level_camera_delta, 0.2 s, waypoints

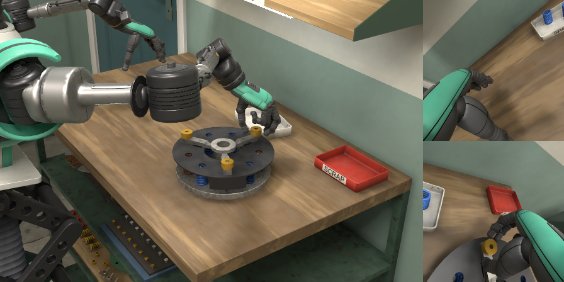R 109 701 1326, -1 100 -1, 100 1 -9, 36, tips 14 21 124, 24 72 126, 6 72 125, -10 40 66, -21 39 60. L -191 647 1624, 1 100 0, -84 1 -55, 96, tips 15 12 123, 21 -106 124, 4 -106 125, -13 -107 122, -28 -104 102. Base. Camera 796, 0 48 87, 100 0 0

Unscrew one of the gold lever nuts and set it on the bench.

R500501500499564499501t500500500i500500500m500500500l501500500 L500500501500500501500 B500500500
